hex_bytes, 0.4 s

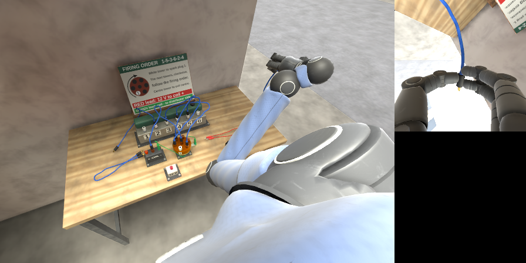R 355 418 708, -3 49 87, -83 -50 25, 5, tips 0 -14 157, 15 11 160, -15 16 160. Base. Head -38 50. Camera 899, 0 77 64, 100 0 0

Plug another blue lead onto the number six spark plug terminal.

5719589EE69C6E6ACBFFF800800800800800800800800800800800800800800
